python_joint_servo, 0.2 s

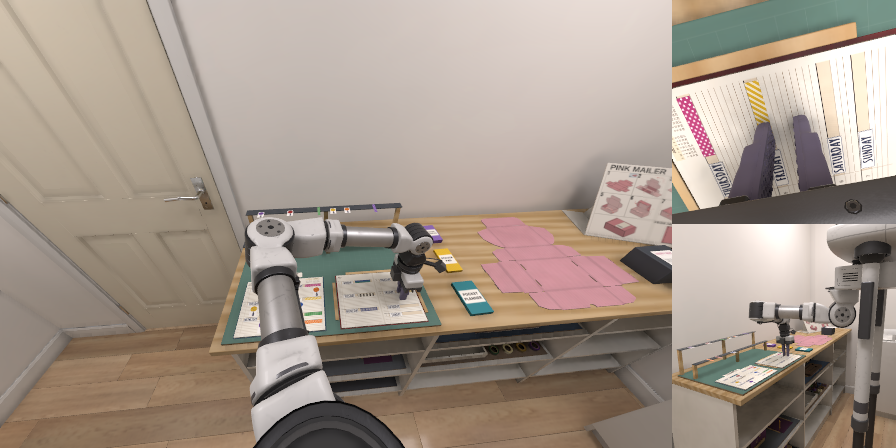R joints -22 93 102 105 88 78 7, 655 -242 867, -4 -1 -100, -100 -2 4, 17. Torso joints 676. Base. Camera 254 -5 1480, 78 -5 -63, -7 -100 0
arm.servo_j([-0.386, 1.619, 1.782, 1.836, 1.535, 1.353, 0.115])
arm.gripper.move(0.017)
torso.move(0.676)
base.move(0.000, 0.000, 0.000)

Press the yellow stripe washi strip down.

arm.servo_j([-0.385, 1.615, 1.769, 1.835, 1.534, 1.365, 0.117])
torso.move(0.674)
